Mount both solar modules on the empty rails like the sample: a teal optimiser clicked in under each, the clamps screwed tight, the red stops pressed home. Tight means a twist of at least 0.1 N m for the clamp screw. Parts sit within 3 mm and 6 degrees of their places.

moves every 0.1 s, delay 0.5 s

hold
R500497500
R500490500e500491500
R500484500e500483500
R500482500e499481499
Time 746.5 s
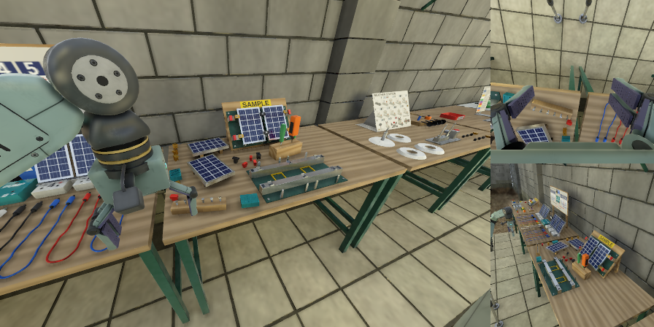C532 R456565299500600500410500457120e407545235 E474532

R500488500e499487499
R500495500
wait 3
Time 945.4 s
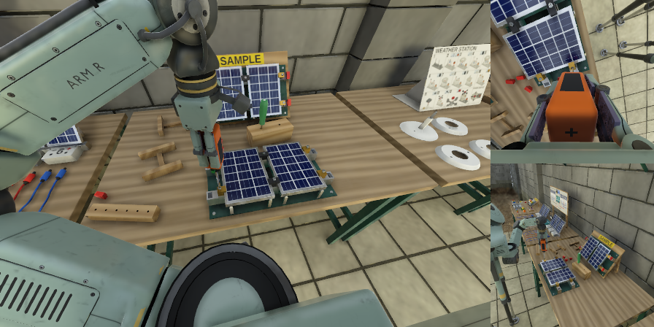C548 R479566317500600501485501401041e413541266 E489549

hold
R499512501
hold
hold
R500512500
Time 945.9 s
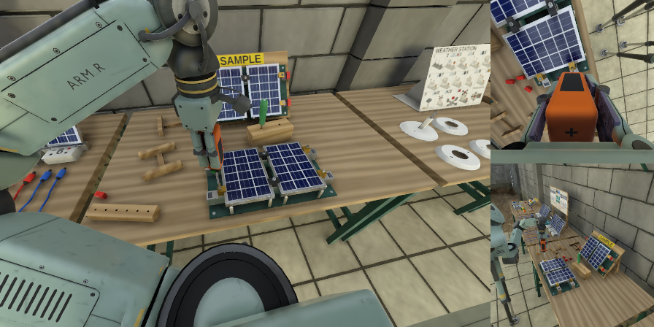C548 R479566317500600501485501401041e413541266 E489549

hold
hold
hold
R500512501
hold
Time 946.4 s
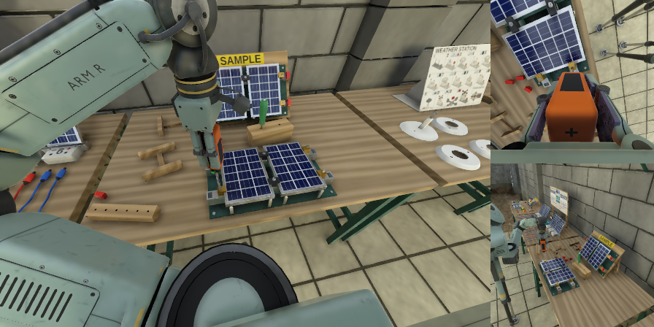C548 R478567317500600500485500401041e413541266 E489549

hold
hold
hold
hold
R499511501
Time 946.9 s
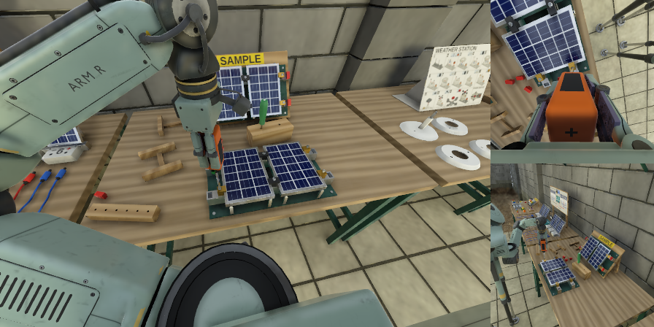C548 R479567317500600501485501401041e413541266 E489549

hold
hold
R500511500
hold
hold
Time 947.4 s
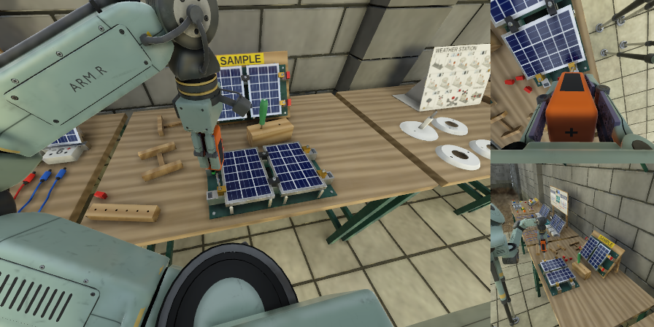C548 R479567317500600500485500401041e413541266 E489549

hold
R500508501499501500500
R500504501499499500500
R500500500
R500495500500499499500
R502487500500500499500
R507480501500502500500
R524484505500508500500
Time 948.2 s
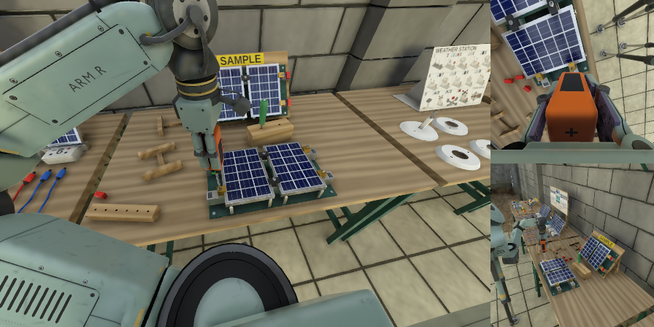C548 R479567317500600500487500401041e413541266 E489549

R542490509500515500500
R554496511500520500500
R559499511500523500500
R558501511500523500500
R555502511501521499500e535495549
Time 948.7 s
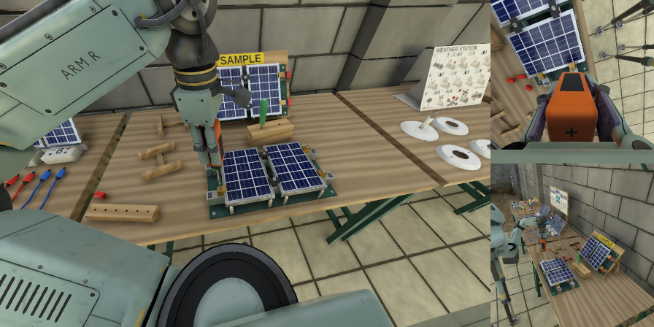C548 R480563317501600500487500401041e414538266 E489549

R542506508501515499500e526508543
R527508505500510499500e517510530
R513506502500505499500e508506513
R505503501
R501501500
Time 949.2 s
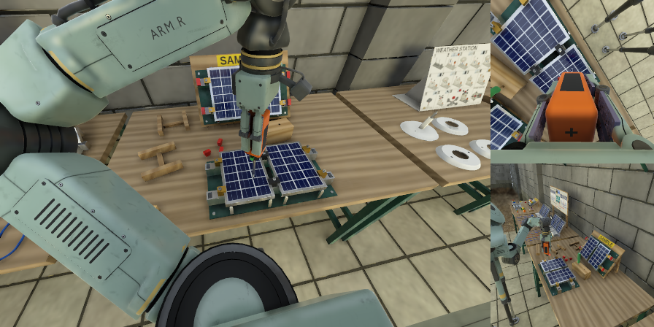C548 R507560322499600499453499412041e429530289 E489549

hold
R500499500
hold
hold
R499502500
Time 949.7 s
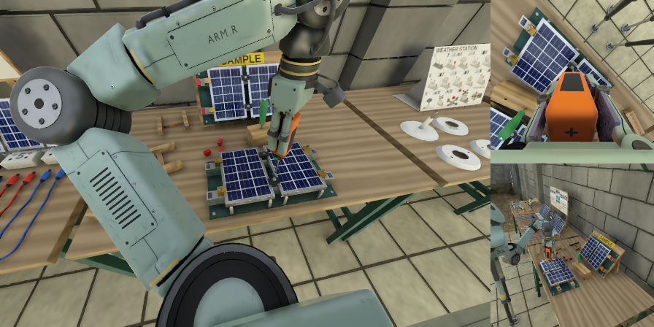C548 R520563324500600500439500421041e438532302 E489549

R499505500
R500505501
R500504501
R500504500
R500504500501500501500
R500506500
R500509501
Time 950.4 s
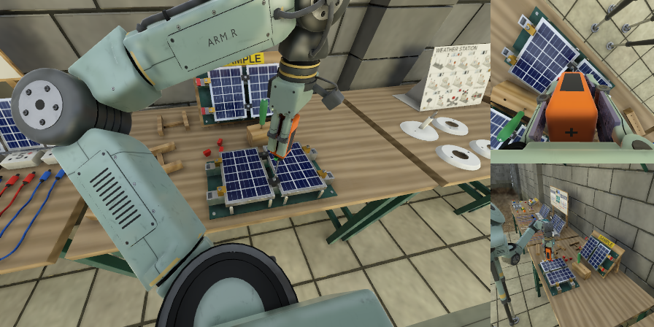C548 R520565324500600500439500421041e437533302 E489549

R499511501
R499512501
hold
hold
R499512501
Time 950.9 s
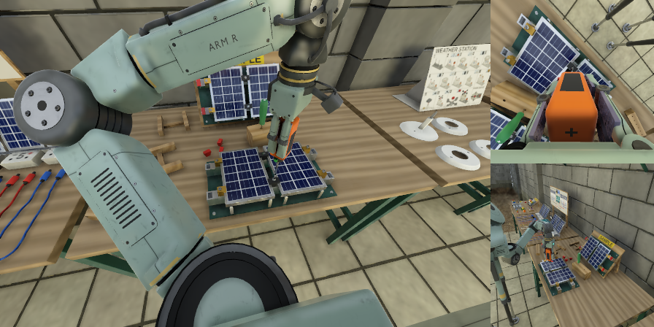C548 R520566324500600500439500421041e437533303 E489549

R499512501
hold
hold
R500512501
R500512501
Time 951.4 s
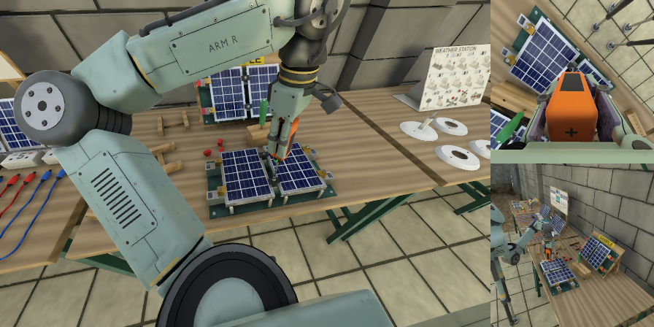C548 R520566324500600500439500421041e437533303 E489549

hold
R499512502
hold
R499512501
R499512501
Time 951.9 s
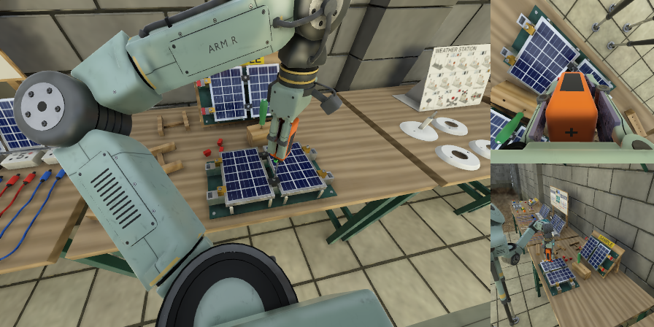C548 R520566324500600500439501421041e437534303 E489549

hold
hold
hold
R499512501
hold
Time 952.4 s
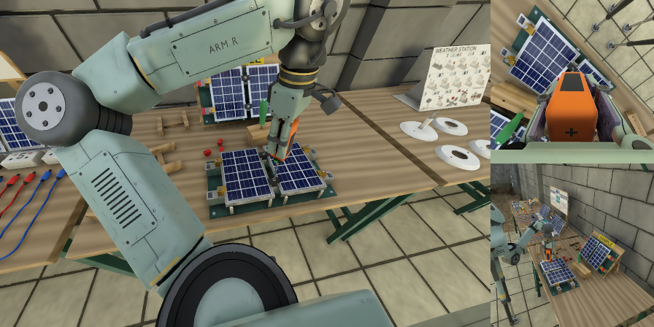C548 R520567324500600500439500421041e437534303 E489549

hold
hold
hold
hold
hold
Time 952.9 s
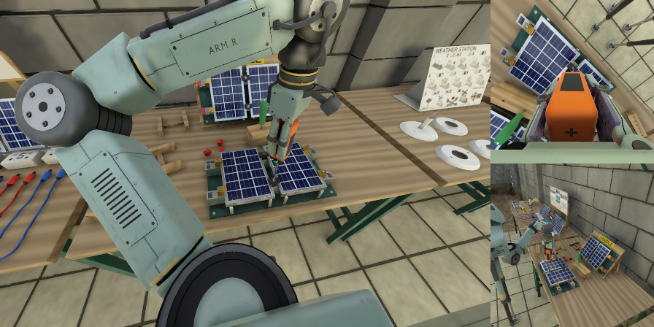C548 R520567324500600500439500421041e437534303 E489549

R499511501
hold
hold
R499507501500501501500
R499504501500499501500
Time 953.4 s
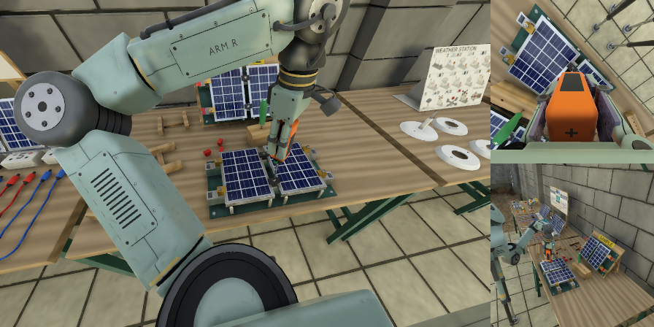C548 R520567324500600500441500419041e437534303 E489549

R499499501
R500494501500499500500
R502486501
R508481501
R524484504
R541490508500501501500e538494528
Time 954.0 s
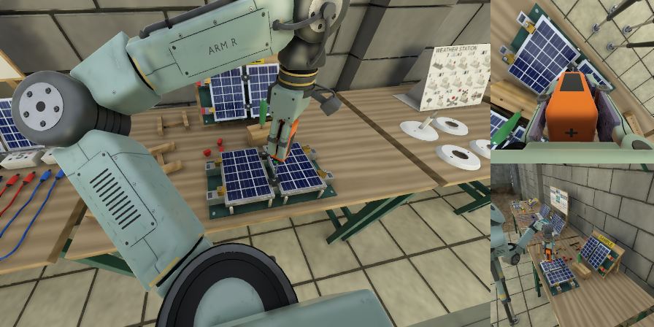C548 R520567324500600500441500419041e437533302 E489549

R554496511e549496535
R559499511500502500500e553501535
R558501510501502499500e553505530
R554503510501502499500
R542506509
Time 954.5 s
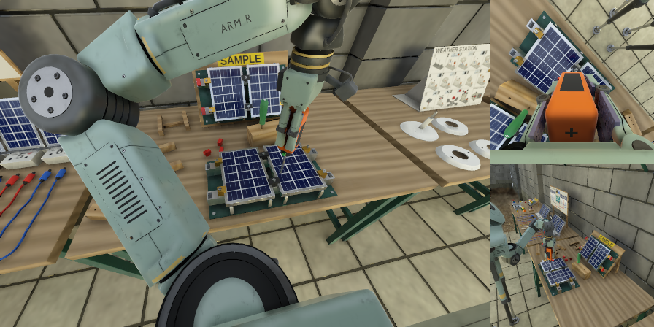C548 R527561326500600500442500419041e442529304 E489549

R527508506
R513506503
R505503501
hold
hold
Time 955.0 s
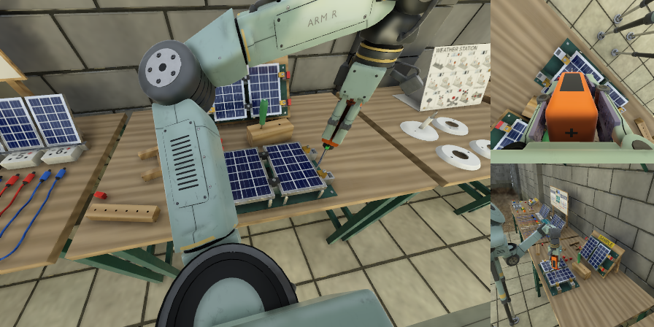C548 R556561331499600499439499421041e470530320 E489549

hold
hold
R500499500
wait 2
R500501500
R500504499500500499500
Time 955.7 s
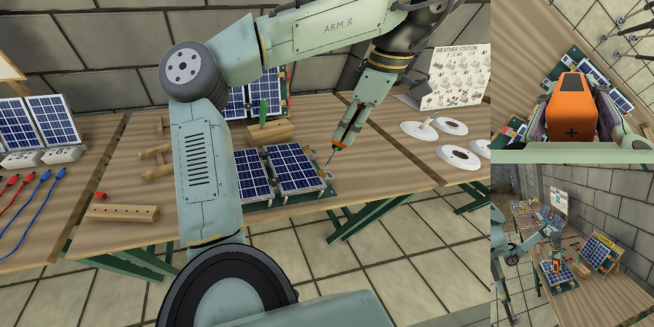C548 R562564332499600500439500421041e477530322 E489549

R500505499
R500504500
R500504500
R500504500
R500504500
R500507500
R500509500
R500510501
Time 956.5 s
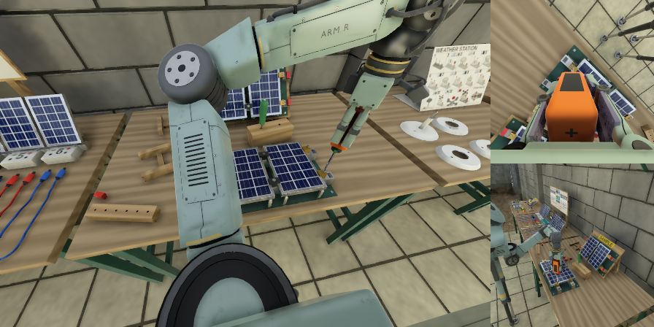C548 R562566332500600500439500421041e476531323 E489549

hold
R500511501
hold
hold
hold
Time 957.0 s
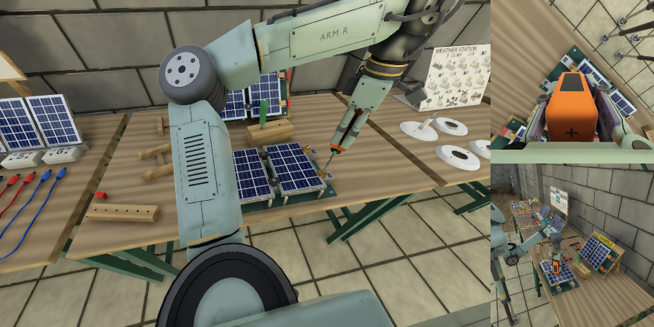C548 R562566332500600501439501421041e476532323 E489549

hold
R500511501
hold
hold
hold
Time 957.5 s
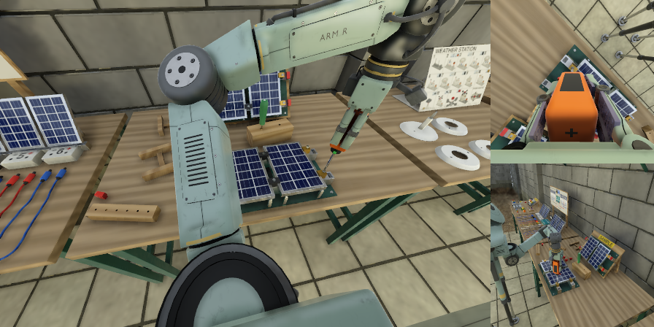C548 R562566332500600501439501421041e476532323 E489549

hold
R500510501
R500510501
R500510501
R500510501
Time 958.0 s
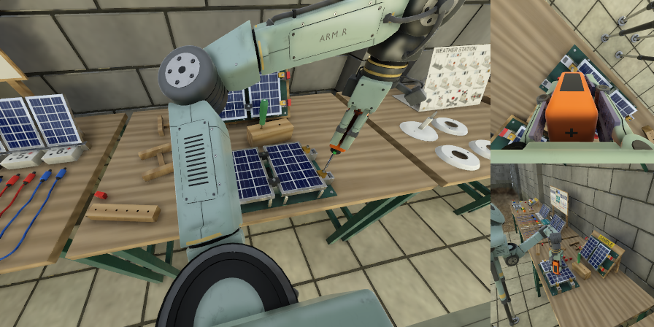C548 R562567332500600501439501421041e476532324 E489549

R500510501
R500510501
hold
R500510501
hold
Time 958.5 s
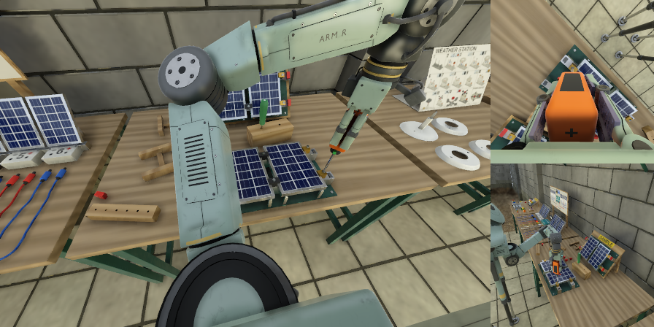C548 R562567332500600500439501421041e476532324 E489549

hold
hold
R500510501
R500510501500503500500
hold
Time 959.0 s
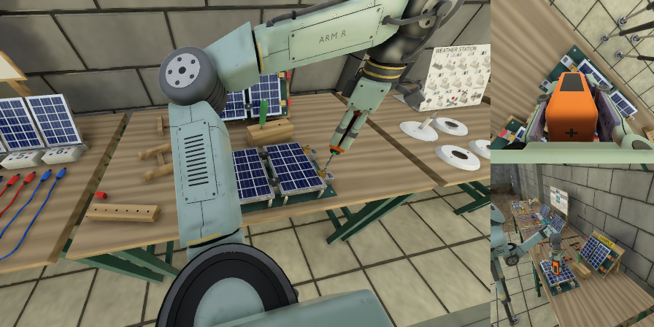C548 R562567332500600500439501421041e476532324 E489549

hold
R500507501500501500500
R500503501500499500500
R500498500500499500500
R500493501500499500500
R499484502
R498480507
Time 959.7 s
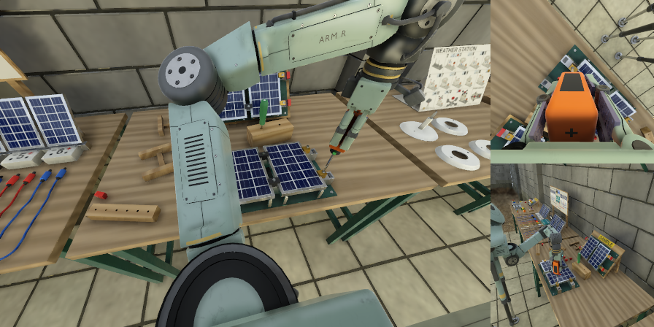C548 R562567332500600500441500419041e476532324 E489549

R496484524e503496499
R492492542500501500500e504502502
R490498552500502500500e505507505
R489501554501503500500e507509507
R491505543e506508506
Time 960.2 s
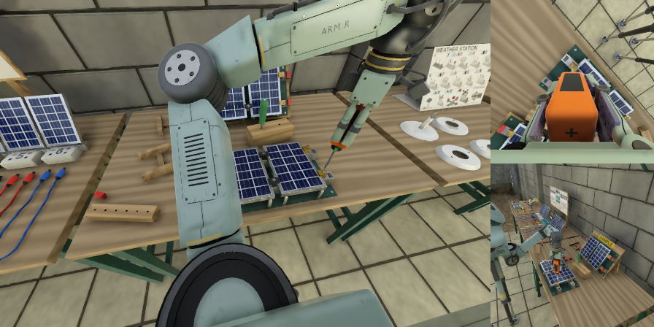C548 R562563333500600500442500419041e476531323 E489549

R494509528501501500500e503507504
R497507514
R499503506
hold
hold
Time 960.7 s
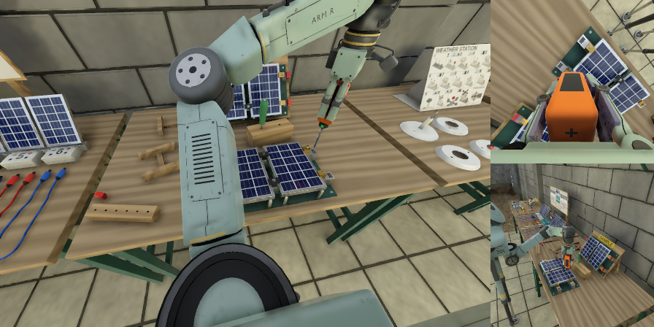C548 R558561356501600499440500420041e479533324 E489549

hold
hold
hold
hold
R500499500500501501500
hold
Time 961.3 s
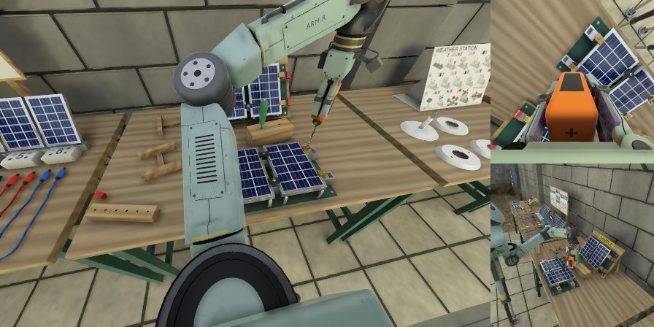C548 R557563361500600500439500421041e480535325 E489549

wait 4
R500502499
R500505499
R500505499
R500504500
R500504500
R500504500
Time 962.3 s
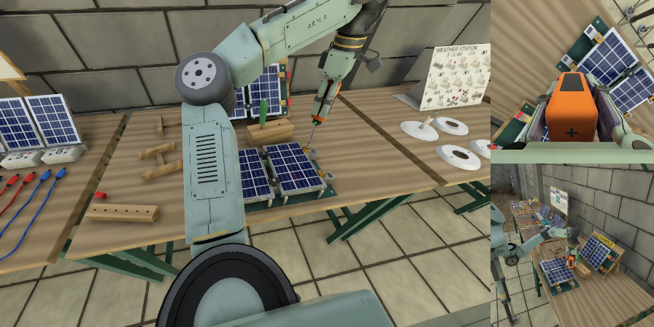C548 R557563361500600500438500421041e481534325 E489549

R500505500499500500500
R500507500
R500509500
R500510501
R500511501
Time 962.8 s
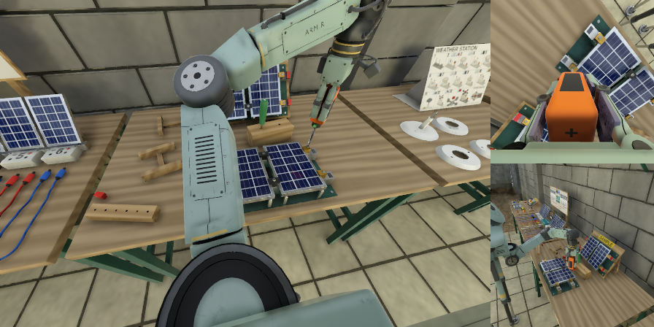C548 R557566361500600500439500421041e480536326 E489549

hold
hold
hold
R500511501
hold
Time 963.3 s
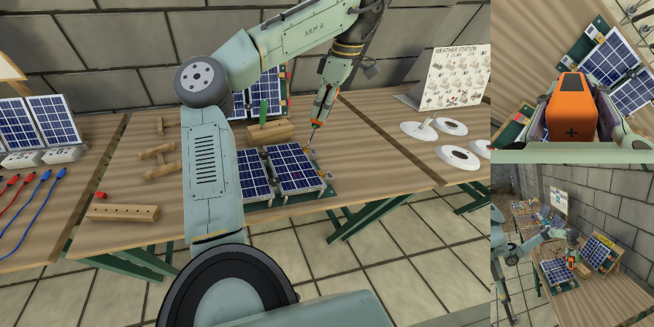C548 R557566362500600501439501421041e479536327 E489549

hold
hold
R500511501
hold
hold
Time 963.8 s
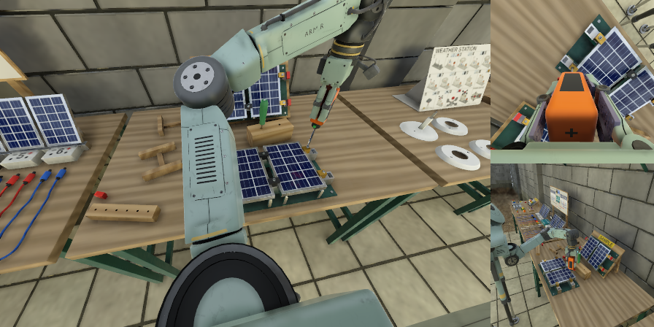C548 R557566361500600501439501421041e479536327 E489549

hold
hold
hold
R500510501
hold
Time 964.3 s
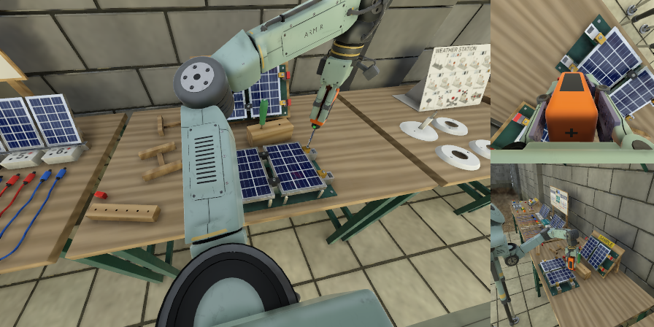C548 R557567361500600501439501421041e479537327 E489549

R500510501
hold
R500510500
hold
R500510501
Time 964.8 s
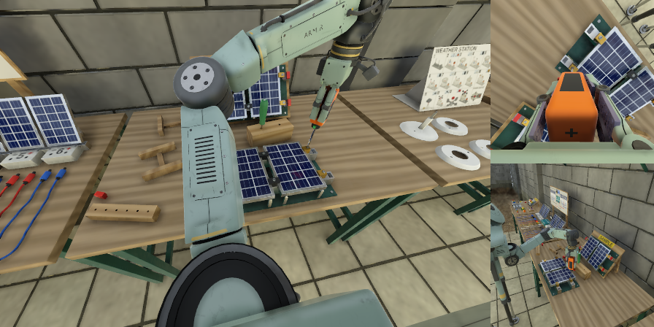C548 R557567361500600501439501421041e479537327 E489549

hold
hold
hold
hold
hold
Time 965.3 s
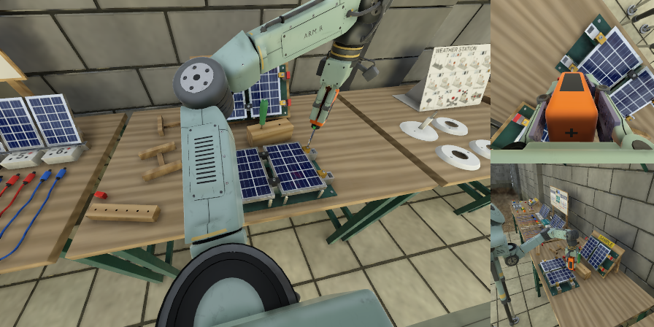C548 R557567361500600501439501421041e479537327 E489549

hold
R500507500499500500500
R500503500499498500500
R500498500499498500500
R500493501499498500500
R499485502499497500500
R496480507500494500500e505488495
R486484522500484500500e503489495
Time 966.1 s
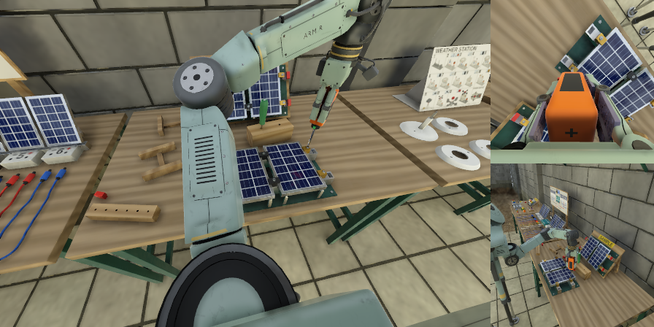C548 R557567361500600501440501420041e479537327 E489549

R477490537500473500500e502494497
R472496546500465500500e505498500
R472499547501463501500e508500501
R471501547501462501500e512502503
R472503545501464500500e515504504
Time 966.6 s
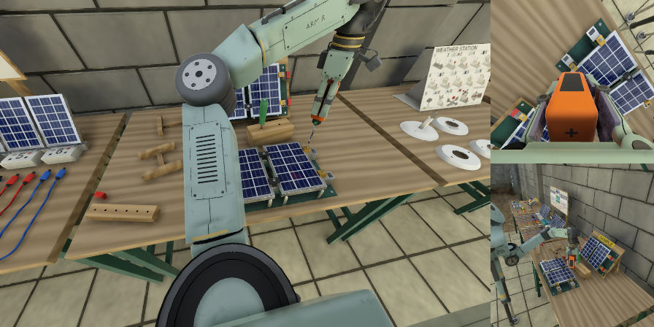C548 R556562363500600499445500416041e481534325 E489549

R479508535501473500500e512506504
R486511523501482501500e508506503
R494508511501491501500
R497503505
R500500501501499500500
